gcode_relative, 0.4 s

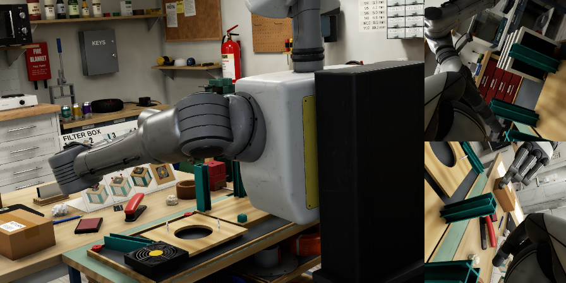R 712 -293 216, 57 1 -82, 5 100 5, 25, tips 14 22 134, 16 80 135, 7 47 80, -11 43 71. L 658 -90 212, 47 -34 -82, 21 94 -27, 7, tips 16 -34 135, 17 -67 136, 7 -47 80, -11 -43 71. Base. Camera -769 779 617, 82 -53 -21, -56 -83 -7

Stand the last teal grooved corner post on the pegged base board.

T1 G91 G1 X-0.1 Y0.3 Z0.2 A0.0 B0.0 C0.0 S25.1
T2 G91 G1 X4.4 Y91.8 Z-14.5 A-3.8 B2.7 C13.3 S6.4
